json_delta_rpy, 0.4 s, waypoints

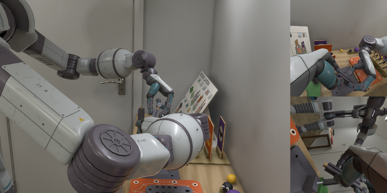R 544 69 960, 0 83 -56, -92 21 33, 20, tips 21 36 153, 30 76 154, 5 77 155. L 586 132 1027, -36 -53 -77, -93 28 24, 8, tips 22 -37 153, 24 -78 154, 9 -54 90. Base. Camera 335 -972 1414, 17 95 -27, 98 -17 2

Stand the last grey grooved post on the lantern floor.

{"right": {"position": {"x": 0.3, "y": -1.0, "z": 0.8}, "grip": 0.18, "thumb": {"thumb_x": 0.0, "thumb_y": -1.1, "thumb_z": 0.1}, "index": {"index_x": 0.1, "index_y": 1.0, "index_z": 0.0}, "middle": {"middle_x": 0.2, "middle_y": 1.1, "middle_z": 0.0}}, "left": {"position": {"x": 0.7, "y": 1.0, "z": 0.6}, "grip": 0.00, "thumb": {"thumb_x": 1.0, "thumb_y": -12.6, "thumb_z": -3.4}, "index": {"index_x": 1.6, "index_y": 12.3, "index_z": -3.1}, "middle": {"middle_x": 0.0, "middle_y": -0.4, "middle_z": -6.5}}, "base": {"forward": 0.2, "left": -0.1, "turn_left": 0.0}}
